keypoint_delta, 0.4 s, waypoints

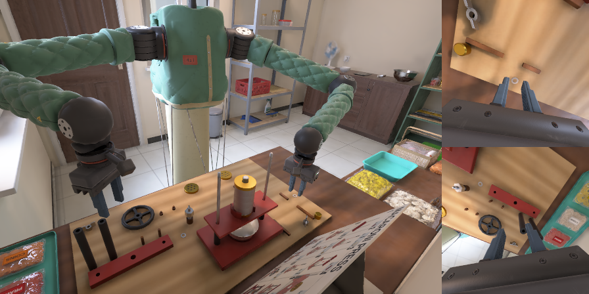R -244 373 386, 0 100 0, -26 0 -97, 41. L 294 533 642, 0 100 0, -72 0 70, 26. Base. Camera 571, 1 49 87, 100 -3 0

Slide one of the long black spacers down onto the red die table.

R466521491497501496501500504 L500500500 B500500500
